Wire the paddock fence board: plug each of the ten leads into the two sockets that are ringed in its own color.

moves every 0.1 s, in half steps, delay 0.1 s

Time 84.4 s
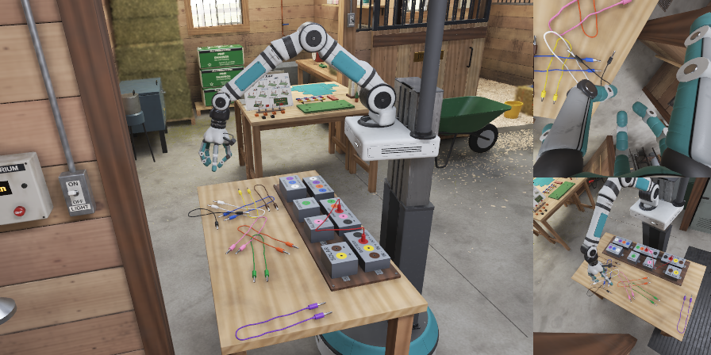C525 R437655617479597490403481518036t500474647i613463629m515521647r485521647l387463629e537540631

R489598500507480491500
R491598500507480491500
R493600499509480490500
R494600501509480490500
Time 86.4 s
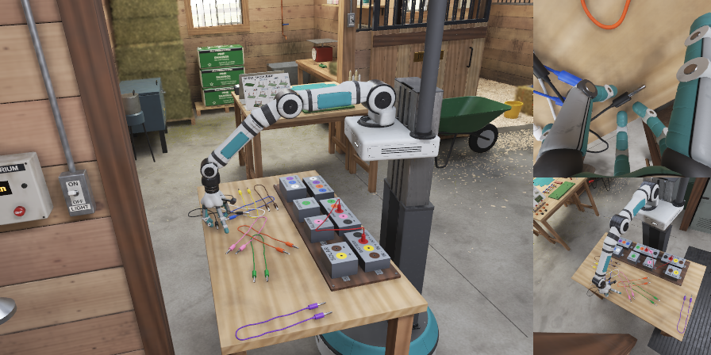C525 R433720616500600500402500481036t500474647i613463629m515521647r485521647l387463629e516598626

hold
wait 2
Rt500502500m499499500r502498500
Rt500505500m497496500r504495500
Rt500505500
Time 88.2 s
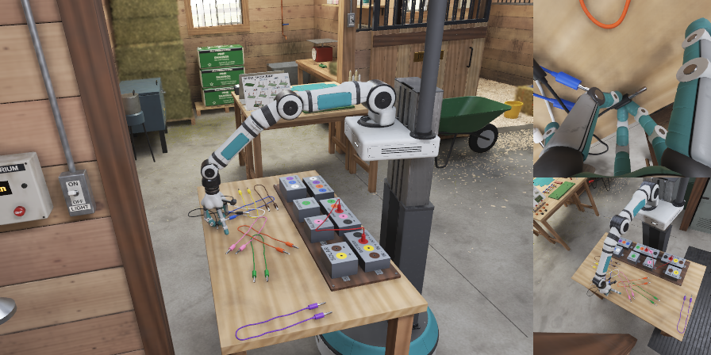C525 R433721616500600500402500481010t500487646i609465633m507511646r494511646l391465632e516598626

Ri494502505l506502505
Ri494502504m485475478l506502504
R503494501i494502504r515475478l506502504
R503482501i494502504l506502504
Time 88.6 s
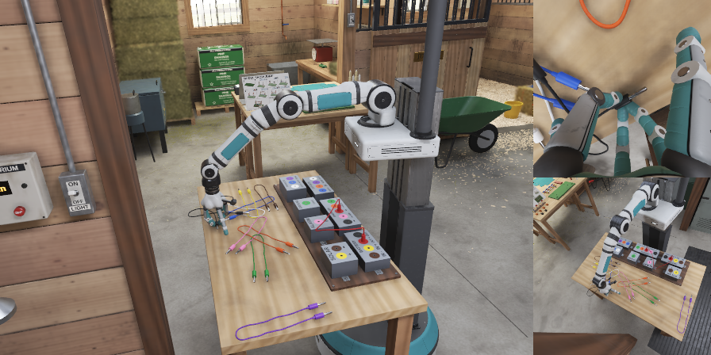C525 R433721616500600500402500481009t500487646i602467638m506511646r494511646l398467638e516598626

R503464501i493502504l507502504
R501440502i493502504m486475478r515474479
R503420503498502501500
R509404505499506503500i496502502r514474479l504501502
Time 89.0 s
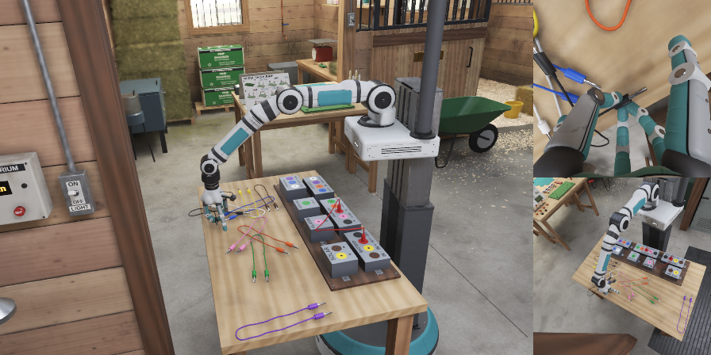C525 R433712616500600500402500482009t500487646i594469643m506511646r494511646l406470643e516587626

R514396507499508503500
R519394509499510503500
R527396512499512503500i498500501m486475478l502501501
R532398514499512503500
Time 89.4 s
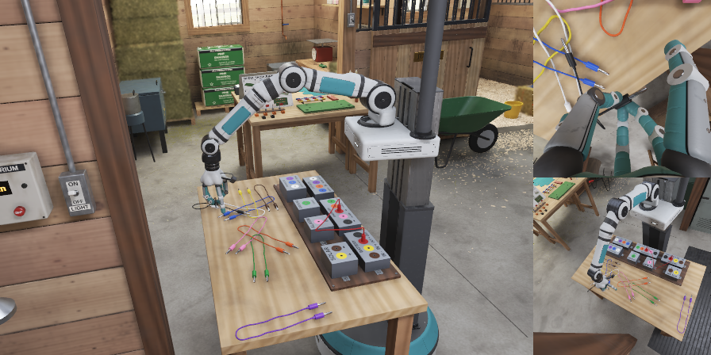C525 R436692617497600499401497487009t500487646i591471644m506511646r494510646l409470644e520570627

R536398517499512503500
R538400518499512503500
R541402519500512504500
R541402519499512507500
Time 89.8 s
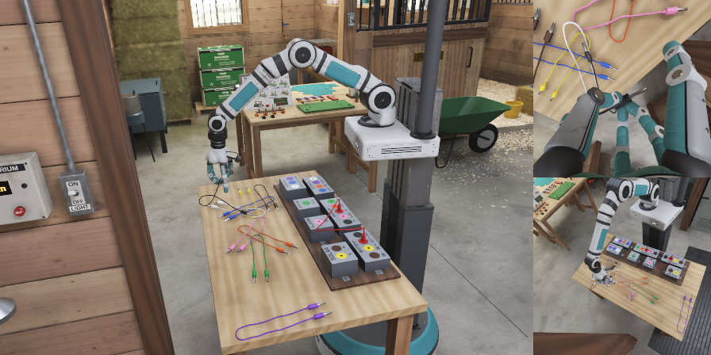C525 R443670620494600499400494496009t500487646i589471645m506511646r494510646l410471645e530549629

R541400519499512507500
R540400517499512507500
R538400516498512510500m487474478r513473479l501500500
R536400517497512512500
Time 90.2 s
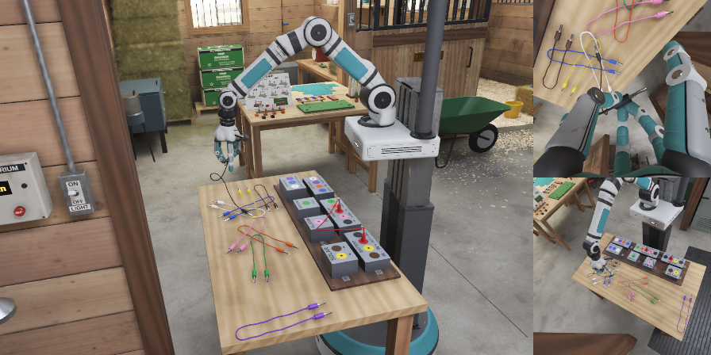C525 R452646624487599499401487507009t500487646i589471645m506511646r494510646l410471645e549528633

R535398515497512514500
R532398514496512517500
R528398514496512517500
R524396511496512517500
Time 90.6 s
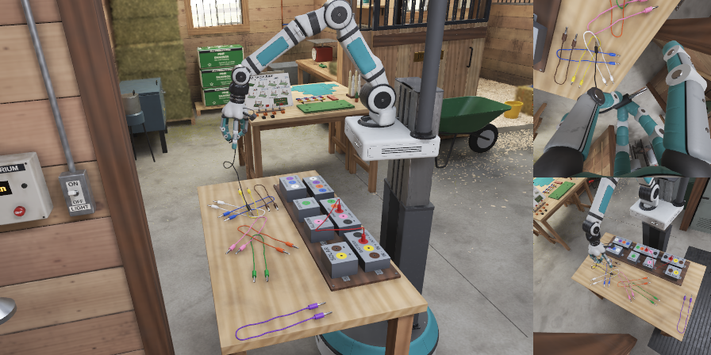C525 R458627626476597498404477515009t500487646i589471645m507510646r494510646l411471645e564519634

R522396510495510519500
R519396509494510522500
R517394508494510522500
R513394505494510522500
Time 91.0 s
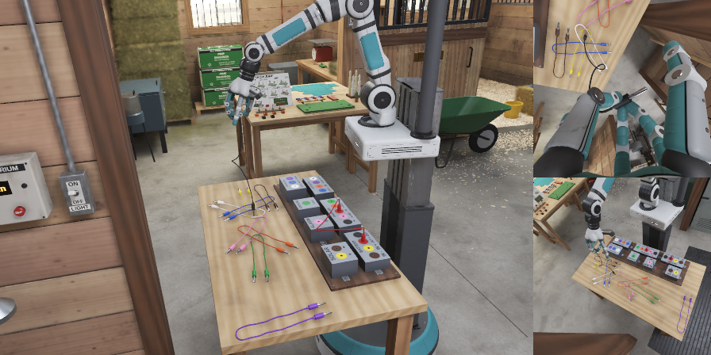C525 R462604628461592497410463524009t500487646i589471645m507510646r494510646l411471645e582512636

R511396506495510524500m488473478r512473479
R509400505494508522500
R508412503495506519500
R503448503497504512500
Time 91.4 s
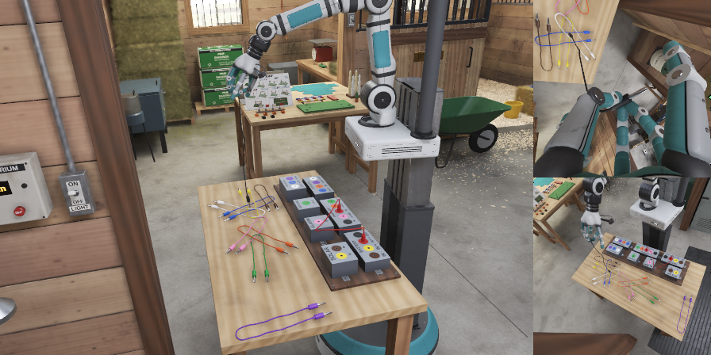C525 R464579629444583496421448533009t500487646i589471645m507510646r494510646l411471645e600509637

R501482502
hold
hold
hold
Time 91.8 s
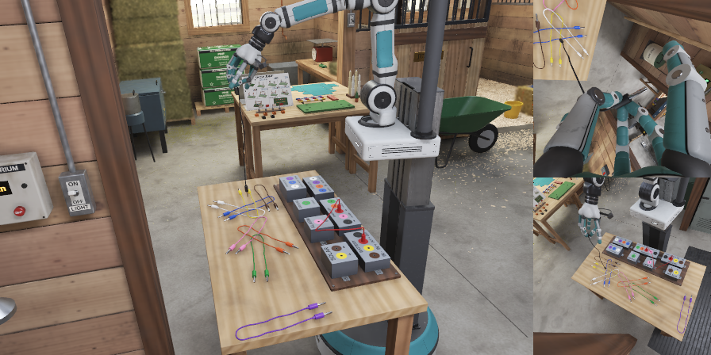C525 R464575629441581496423446534009t500487646i589471645m507510646r494510646l411471645e601509637

hold
hold
R503500503
Rm489473478r511473479
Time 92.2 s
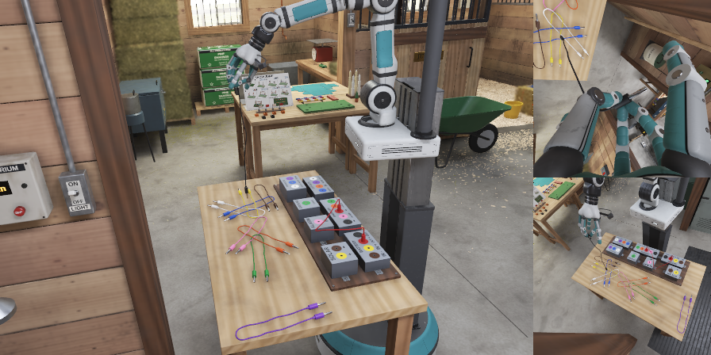C525 R464575629441581496423446534009t500487646i589471645m507510646r494510646l411471645e601509637

hold
hold
hold
hold
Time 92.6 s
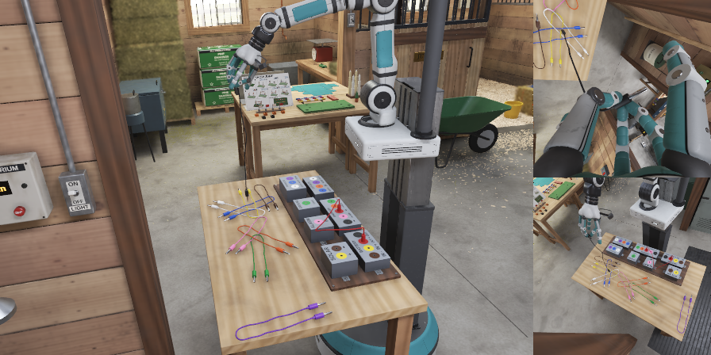C525 R464575629441581496423446534009t500487646i589471645m507510646r494510646l411471645e601509637

hold
R521506467499494498500
R535516430499488494500
R539534418500486489500
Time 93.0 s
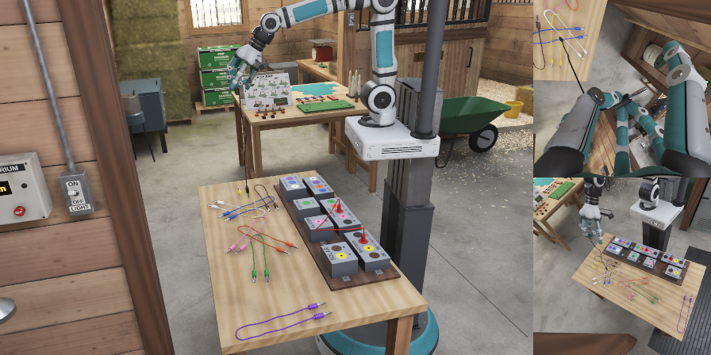C525 R466576624443582494421447532009t500487646i589471645m507510646r494510646l411471645e603509637

R535554424500486485500
R527570432499488483500m490473478r510473479
R520576437500488480500
R518578436502488480500
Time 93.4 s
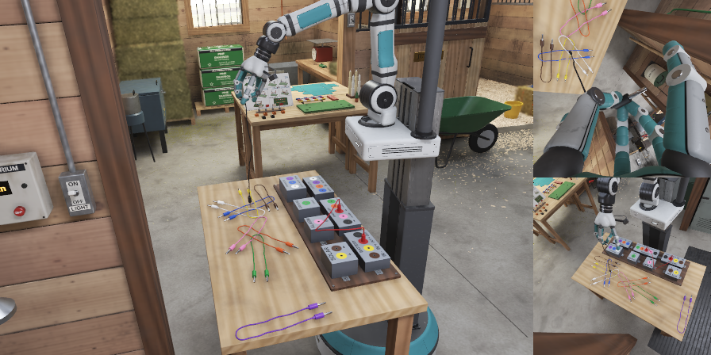C525 R473589607453588490413456524009t500487646i589471645m507510646r494510646l411471645e598509635

R517576434502488480500
R516570427503488481500
R517560423503486486500
R519544413502484488500
